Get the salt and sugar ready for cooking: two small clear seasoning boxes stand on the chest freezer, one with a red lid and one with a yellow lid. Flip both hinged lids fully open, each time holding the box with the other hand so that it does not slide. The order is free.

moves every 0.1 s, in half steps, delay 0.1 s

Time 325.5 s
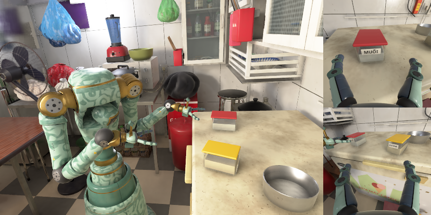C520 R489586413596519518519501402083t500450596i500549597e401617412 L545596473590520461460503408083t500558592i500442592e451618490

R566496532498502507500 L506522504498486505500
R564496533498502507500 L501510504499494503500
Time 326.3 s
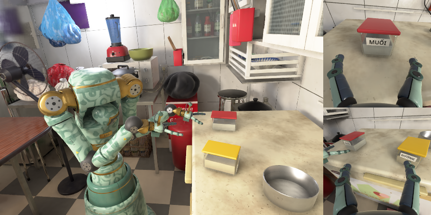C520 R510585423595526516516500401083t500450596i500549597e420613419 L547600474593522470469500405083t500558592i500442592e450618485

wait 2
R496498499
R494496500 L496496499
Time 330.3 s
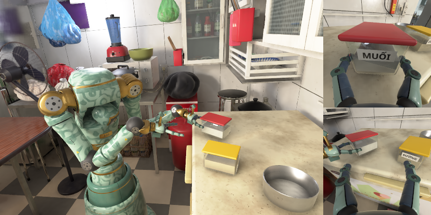C520 R513588426595526516516500401083t500450596i500549597e420612420 L544597452569516430429500430074t500542597i500457596e458616497

R535532528e515494501 L462508464501530502500
R532528525e515494499 L471510472503522501500
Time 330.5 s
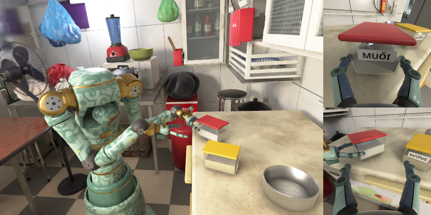C520 R517592428595526516516500401083t500450596i500549597e422612420 L540598447561517422421500438074t500542597i500457596e458616499

R524522521e513492494 L481514481505514502500
R515514514e511494494 L489516491506508504500
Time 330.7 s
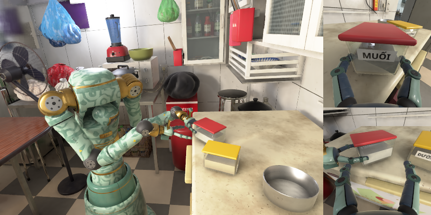C520 R521594431595526516516500401083t500450596i500549597e423611420 L538600445556519420418500443074t500542598i500457596e458615500

R509508508e506496500 L495514498506504504500
R504504505e505498502 L497506499
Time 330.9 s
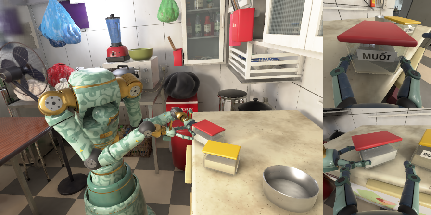C520 R522595432595526516516500401083t500450596i500549597e424611420 L537602445554522419417500444074t500542598i500457596e459615501

Re503498501
hold
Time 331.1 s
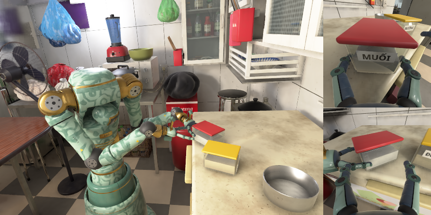C520 R522596432595526516516500401083t500450596i500549597e424611420 L537602445554522419417500444074t500542597i500457596e459615501

L498498501
Lt500462496i500561477
hold
R503498501500502500500
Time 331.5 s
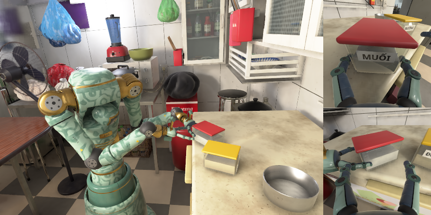C520 R522596432595526516516500401083t500450596i500549597e424611420 L537603445554522419417500444074t500542597i500457596e459615500

R523500499e522486484
R543502496500504500500e537476479
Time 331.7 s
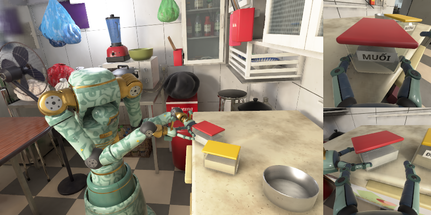C520 R524596432595526515516500401083t500450596i500549597e426610419 L537603445555522419417500444074t500542597i500457597e459615500

R540502495e533476485
R525498500e522482490
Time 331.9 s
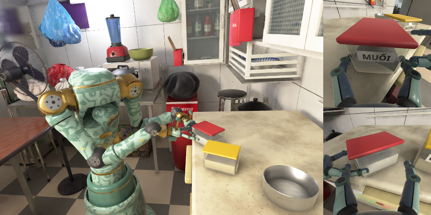C520 R530597431596526514514500401083t500450596i500549597e429607417 L537602445554522419417500444074t500542597i500457597e459615500

R509492501e513488487 L496498501
R500484500e508490487
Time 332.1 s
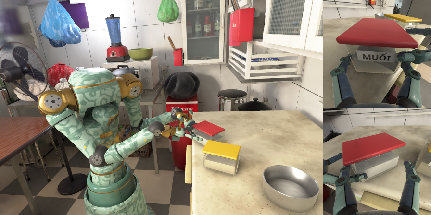C520 R531596431596526514514500401083t500450596i500549597e431606416 L537603445554522419417500444074t500542597i500457597e459615501

R497476499e509492489
R499468498e511488490
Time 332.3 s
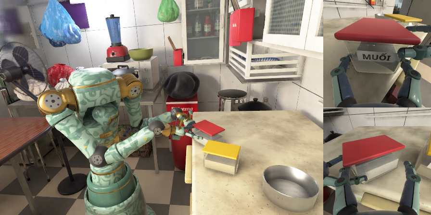C520 R531594431596526514514500401083t500449596i500549597e431605415 L537603445555522419417500444074t500542597i500457597e459615501

R506458487499502498500e519478475
R514450474499504498500e528466463
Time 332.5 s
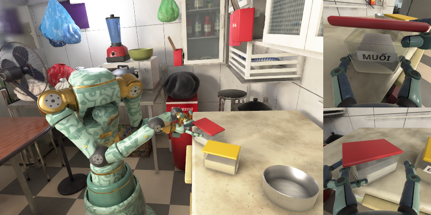C520 R532590430596526513514500401083t500450596i500549597e433603413 L537602445555522419417500444074t500542597i500457597e459615501

R521438461500508500500e533454453
R524430452500510500500e537440447
